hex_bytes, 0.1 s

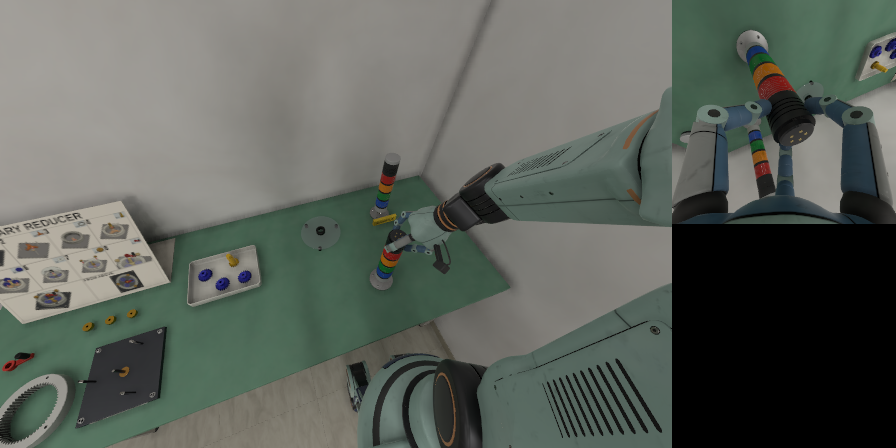R 164 494 302, -36 91 19, -83 -41 39, 45, tips 0 -24 143, 27 19 145, -28 19 145. Base. Camera 748, 0 81 59, 100 0 0

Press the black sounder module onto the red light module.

80381D7C7800800800C6F8007AD82088E86183A766867840800800800
